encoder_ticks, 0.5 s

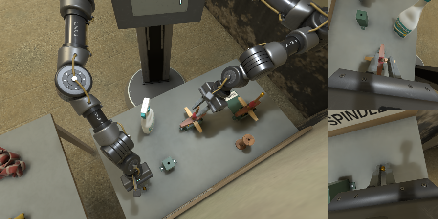R joints 78 12 -114 48 -36 -1 -70, 745 -157 746, 44 18 -88, 38 -93 0, 13. L joints 87 38 -98 116 -50 -8 -90, 492 100 890, 15 -51 -85, -96 -28 0, 26. Torso joints 701. Base. Camera 775 -99 1604, -39 8 -92, 16 99 2
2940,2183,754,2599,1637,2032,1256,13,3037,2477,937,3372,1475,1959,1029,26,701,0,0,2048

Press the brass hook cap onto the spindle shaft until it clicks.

2957,2195,761,2634,1621,2018,1268,0,3037,2495,936,3381,1474,1962,1020,32,702,0,0,2048
